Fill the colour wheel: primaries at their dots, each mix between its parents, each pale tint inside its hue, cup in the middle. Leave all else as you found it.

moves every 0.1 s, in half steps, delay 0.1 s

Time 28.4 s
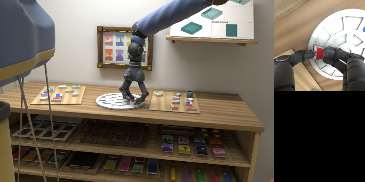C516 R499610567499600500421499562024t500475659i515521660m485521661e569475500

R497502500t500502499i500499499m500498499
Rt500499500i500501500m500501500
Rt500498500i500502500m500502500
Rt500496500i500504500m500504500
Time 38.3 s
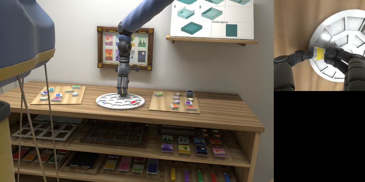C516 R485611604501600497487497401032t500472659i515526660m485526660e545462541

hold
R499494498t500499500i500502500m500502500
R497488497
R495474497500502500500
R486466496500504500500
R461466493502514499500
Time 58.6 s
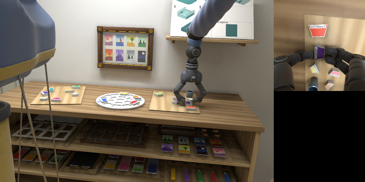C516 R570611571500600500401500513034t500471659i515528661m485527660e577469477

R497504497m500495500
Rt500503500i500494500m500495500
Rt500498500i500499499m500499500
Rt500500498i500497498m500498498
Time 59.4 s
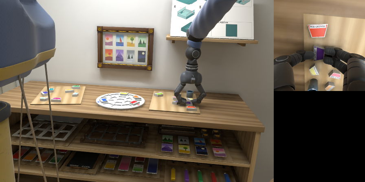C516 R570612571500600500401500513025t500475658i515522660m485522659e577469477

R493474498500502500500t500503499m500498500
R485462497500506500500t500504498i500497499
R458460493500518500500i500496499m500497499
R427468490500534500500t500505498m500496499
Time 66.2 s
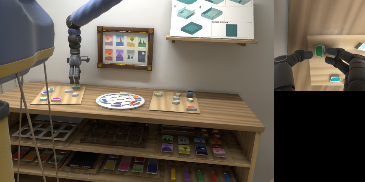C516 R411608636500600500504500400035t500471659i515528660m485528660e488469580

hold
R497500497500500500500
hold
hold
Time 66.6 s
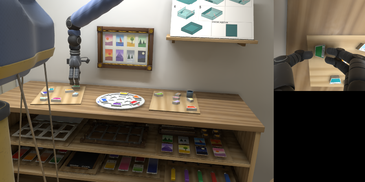C516 R411608636500600500504500400035t500471659i515528660m485528660e488468580

R497504497
R497512497
R497518497
R497516497t500505500i500496500m500495500
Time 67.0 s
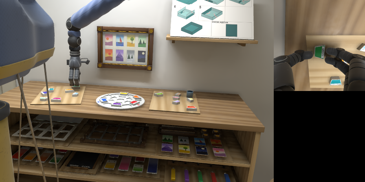C516 R411610636500600500504500400035t500471659i515528660m485528660e487470580

R497512497t500506500i500495500
R499504498i500495500m500495500
Rt500503500i500495500m500494500
R499498498t500497500i500499500m500499499
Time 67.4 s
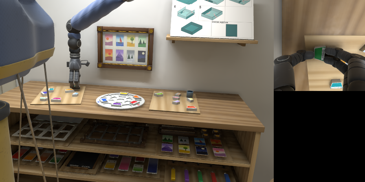C516 R411612636500600500504500400026t500475659i515523660m485523661e487471580

Rt500500498i500499499m500498498
Rt500502498i500499499m500498498
Rt500503499i500498499
Rm500498500
R499496498
R499492498t500503499
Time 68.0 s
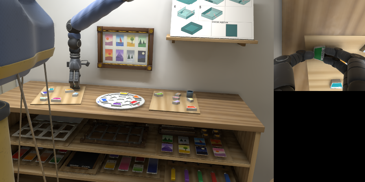C516 R411612636500600500504500400025t500475658i515523659m485522660e487471580

R500482497500502500500i500498500
R502468496500504500500t500503499i500498500m500497499
R514464486500520500500t500504499i500497499m500496499
R533468471500544500500i500496499
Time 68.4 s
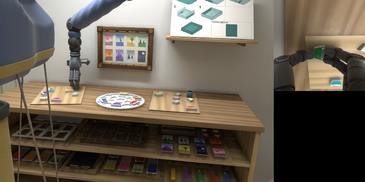C516 R411608636500600500501500400025t500475658i515522660m485522660e490469579

R554478453500570500500t500505498m500495499
R570488443498588501500t500506497i500495498m500495498e585520459
R577498436498600501500t500507497m500494498e591524451
R579498435500604500500
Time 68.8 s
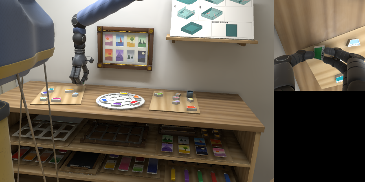C516 R424604626500600501451500413024t500475659i515522660m485522661e508472570

R578498434498604501500
R579498435497604500500
R579498435497604500500e582522436
R579498435500604500500e582516430
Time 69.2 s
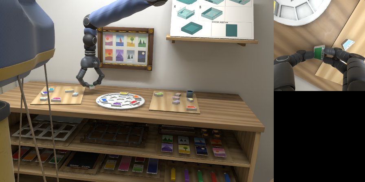C516 R440604613500600500405500470024t500475659i515522660m485522661e527477557

R580500434500606500500e581516426
R576500438498600501500
R565504444498586501500
R546504462497562500500
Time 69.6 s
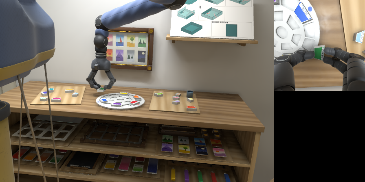C516 R457605600500600500409500542024t500475659i515522660m485522661e542481542

R523506478499536498500
R506504492499514498500
hold
R499498498
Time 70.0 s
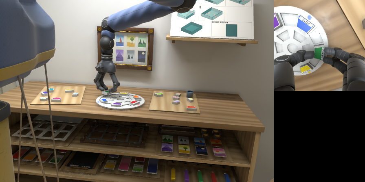C516 R462606596500600500421501561024t500475659i515522660m485522661e544482539

hold
hold
hold
R500504497503500500500
R503512497
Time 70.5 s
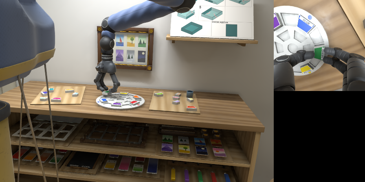C516 R462606596501600500421501561024t500475659i515522660m485522661e545482539

R503514497
R499512498
R496510498
R497508497t500505497i500496498m500495498
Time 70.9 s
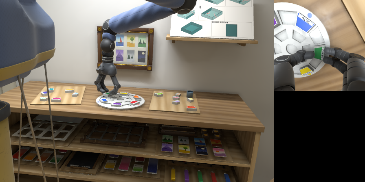C516 R463610596500600500421500561024t500475659i515522660m485522661e545484538

R499504498t500502499i500499499m500498499
Rt500499500i500501500m500501500
Rt500497500i500502500m500502500
Rt500496500i500504500m500504500
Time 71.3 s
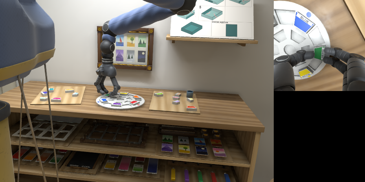C516 R463611596500600501421500561025t500475659i515522660m485522661e545485538

Ri500504500m500504500
Rm500504500
hold
Rm500501499
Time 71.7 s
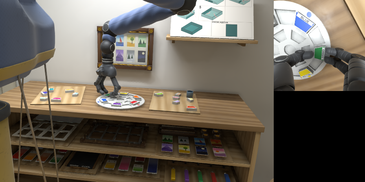C516 R463611596500600501421500561033t500471659i515526660m485526661e545485538

Rt500501500
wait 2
R499492498t500499500i500502500m500501500
R497488500
R494478499i500501500e501486502
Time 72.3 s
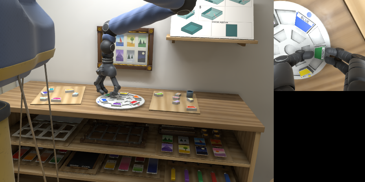C516 R463610596500600501421500561034t500471659i515528660m485527660e545484538

R486470501500502500500t500499500
R462470511500510500500
R433480519500518500500e458496547
R399488534500526500500e425484579
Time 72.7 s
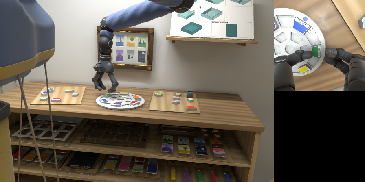C516 R456605598500600501425499566035t500471659i515528660m485528660e541482543

R378492543500530500500e409486591
R366496545500532500500e396494591
R367498542500534500500e386492588
R368496544498534501500e387496577
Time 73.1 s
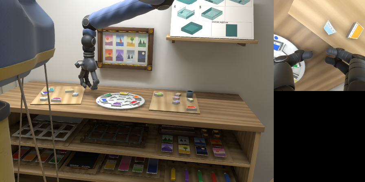C516 R430605607501600500442500582035t500471659i515528660m485528660e519479563

R374498542498532501500e392514563
R391502535500528500500e409524547
R416506527501522502500e429522533
R449508516501514502500e457518517
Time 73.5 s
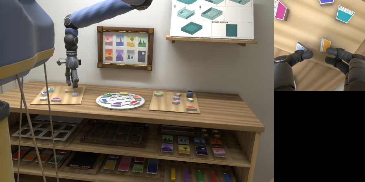C516 R407606615500600499460501592035t500471659i515528660m485528660e499482574

R477508506
R493506501
R499502498
hold
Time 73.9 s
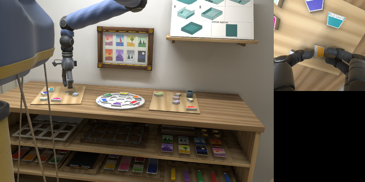C516 R404608616500600499463501593035t500471659i515528660m485528660e496483575

R499498498
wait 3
R499506498
R499512498
R499516498
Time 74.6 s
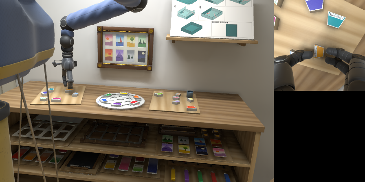C516 R404609616500600499462501593035t500471659i515528660m485528660e496484574

R499514498t500505500i500496500m500496500
R499510498i500495500m500495500
R499504498t500505500i500495500m500495500
Rt500503500i500495500m500495500
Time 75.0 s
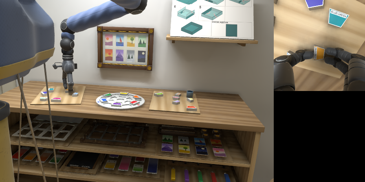C516 R405612616500600499462501593027t500475659i515524660m485524660e496486574

Rt500502500i500495500m500495500
Rt500499499i500499499m500499499
Rt500501498i500499499m500499499
hold
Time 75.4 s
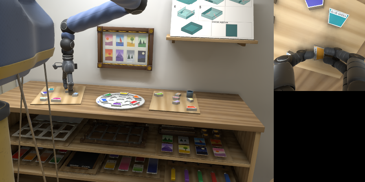C516 R405612616500600499462500593025t500475659i515522660m485522660e496486574

R497494497t500505498i500497499m500497499
R499488498i500496499m500496499
R502474499502498499500t500506498
R510464497502492499500m500495498
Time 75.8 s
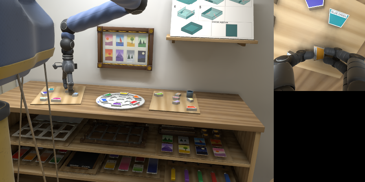C516 R405610616500600500462500593024t500475659i515522660m485522660e496485574

R535462489500476500500t500507497i500495498
R565470485499456498500i500494498m500494498e556462480
R598482481499434498500e579454466
R617492476500420500500e588458456
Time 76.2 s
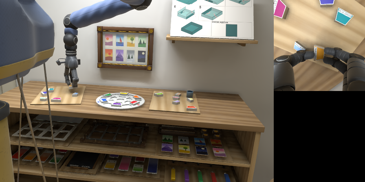C516 R414604614500600500442500582024t500475659i515522660m485522660e507477570

R629496474500416500500
R626496474499416498500
R623496476499416498500e581466444
R620498476499416498500e577464442
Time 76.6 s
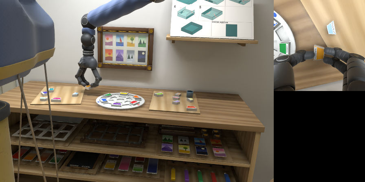C516 R441604609500600500406500535024t500475659i515522661m485522660e526469558

R620498476500418497500e573466440
R619498475500420497500e572470436
R619496475499420498500e568472434
R619496477499420498500e560472438
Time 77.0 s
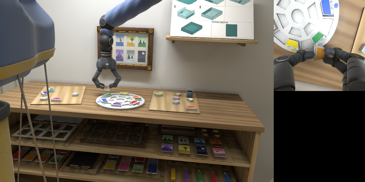C516 R466604605500600500403500477024t500475659i515522661m485522660e542462545

R616498477499420498500
R603504477502430499500
R588502484502440499500
R558508489500460497500
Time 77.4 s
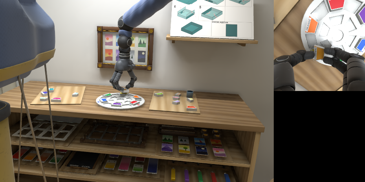C516 R490605600500600500428500431024t500475659i515522661m485522660e552458533

R526506494499480498500
R505504496
R499502498
R499500498502500499500
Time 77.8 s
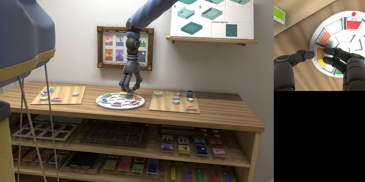C516 R496606599500600500438500421024t500475659i515522661m485522660e553458531

R499498498
hold
hold
R499504498498500501500e503528495
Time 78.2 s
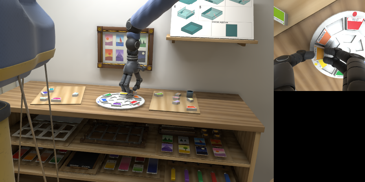C516 R496607599500600500438501421024t500475659i515522661m485522660e553458531

R499510498494498502500
R500514497
R497512500
R497510497
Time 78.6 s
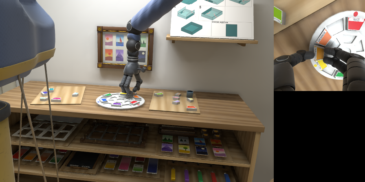C516 R496609599499600498439498421024t500475659i515522661m485522660e553462531

R497506497t500505498i500496498m500495498
Rt500502499i500498499m500498499
R499500498t500499500i500501500m500501500
Rt500498500i500503500m500503500
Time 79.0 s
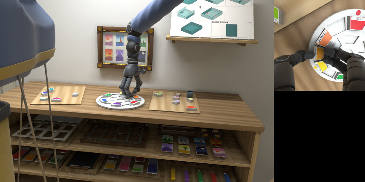C516 R496611599499600498439498421024t500475659i515522661m485522660e553463531

Rt500496500i500504500m500504500
Ri500505500m500504500
Rt500498500i500503500
hold
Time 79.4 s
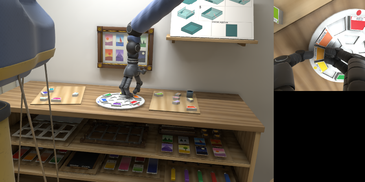C516 R496611599499600498439498421032t500472659i515526661m485526661e553463531

hold
Rt500501500
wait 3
R497492500t500498500i500501500m500502500
R496486498
R493474498
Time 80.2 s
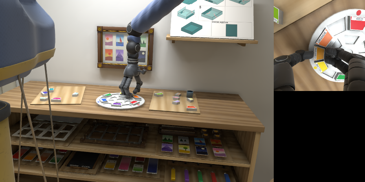C516 R496610599499600498439498421034t500471659i515527661m485527661e553462531

R486466499500502500500
R460466499500504500500
R429474499500506500500e479498528
R395486498500508500500e461500550
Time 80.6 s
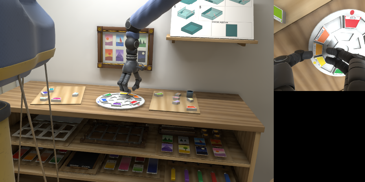C516 R490605599499600498438498422035t500470659i515528661m485528661e552461533

R369494499502508499500
R358500498500508500500
R358494500500510500500e430520573
R357498496500512500500e420522576
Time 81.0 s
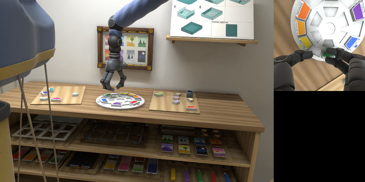C516 R464604599499600499433498426035t500470659i515528661m485528661e539463548

R355496497502510499500e416522574
R357496499500510500500e413520571
R358498498500510500500e408524568
R357498499501510502500e403522564
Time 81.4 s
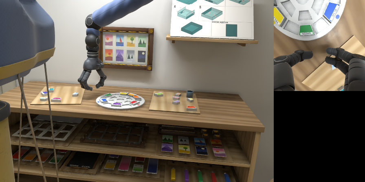C516 R435604599500600499427499432035t500470659i515528661m485528661e520467564

R358498498501510502500e397520561
R358498498500510500500
R359496499502510499500
R359500499503510500500
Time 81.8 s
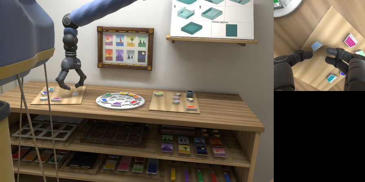C516 R406604599500600499422500437035t500470659i515528661m485528661e496471576

R364502498503510500500e388524540
R384506497500508500500e399522531
R408510498500506500500e421522521
R448512499e458520509
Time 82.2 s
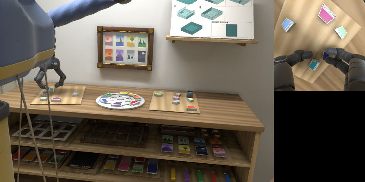C516 R380605599501600500418500442035t500470659i515528661m485528661e475476583

R476512499501502502500e481516502
R494508499e497508500
hold
R499500498
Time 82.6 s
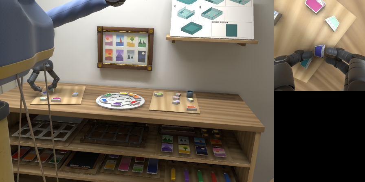C516 R375608599500600500417500444035t500470659i515528661m485528661e472477584

hold
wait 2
R497506497
R496512498
R496516498
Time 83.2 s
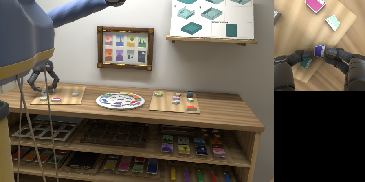C516 R375609599500600500418500443035t500470659i515528661m485528661e472479583

R497514497t500505500i500495500m500495500
R497510497t500506500i500494500
R499504498m500494500
R499500498t500503499i500494499m500494499
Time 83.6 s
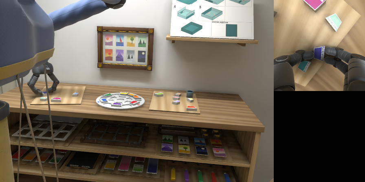C516 R375612599500600500418500443027t500475659i515523661m485524661e471480583

Rt500498499i500498499m500499499
Rt500501498i500497498m500498498
Rm500500499
Rt500504499m500498499
Rt500503499i500498500m500498500
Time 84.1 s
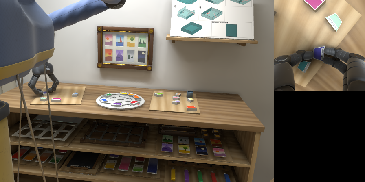C516 R375612599500600500418500443025t500474658i515521660m485522659e472480583

R499496498
R499492498t500504499i500497500m500497500
R499482498i500496499m500496499
R502468496t500505498
R518462490500498500500t500506497i500495498m500495498
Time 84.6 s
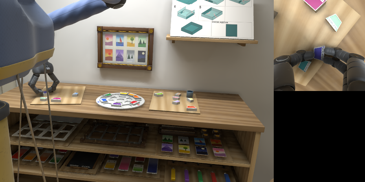C516 R375610599500600500418500443024t500475659i515521660m485521660e473478583

R543466480500494500500t500507497
R574476467500492500500i500494498m500494497
R601488459500490500500e597482470
R614496453499490498500e606484462
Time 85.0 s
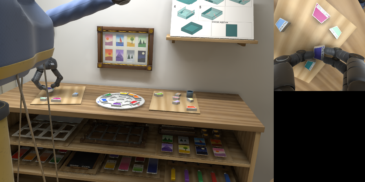C516 R386604594500600500420500440024t500475659i515521661m485521660e488474579

R617498450499490498500e608486455
R617498450499488498500e610488448
R618498452500488500500e611488440
R620498451500488500500e615486432
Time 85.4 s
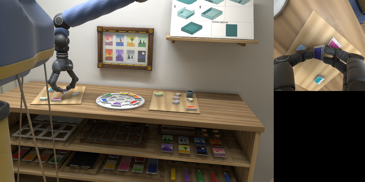C516 R411604584500600500425500433024t500475659i515521661m485521660e511471569

R620498448499488498500e611486427
R620498448499488498500e610484420
R620498451499490498500e605486414
R618500452499490498500e604488406
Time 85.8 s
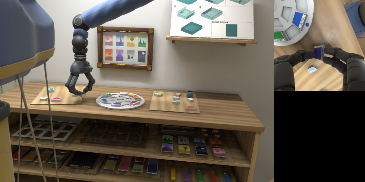C516 R437604574500600500431500427024t500475659i515521661m485521660e534467553

R617498453499488498500e598488402
R607500454499490498500e586492403
R588504462500492500500e571494413
R557508474500494500500
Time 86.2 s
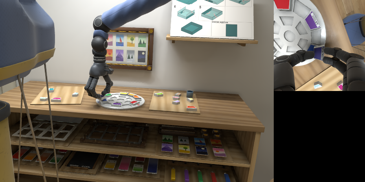C516 R460604565500600500437500423024t500475659i515521661m485521660e551465533

R530508489
R507506496
R500504500500500497500
R499500498
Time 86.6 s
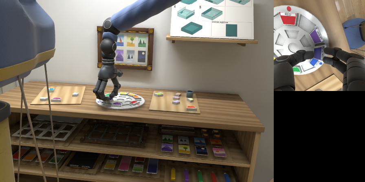C516 R466606562500600500438500421024t500475659i515521661m485521660e554466530

hold
hold
hold
hold
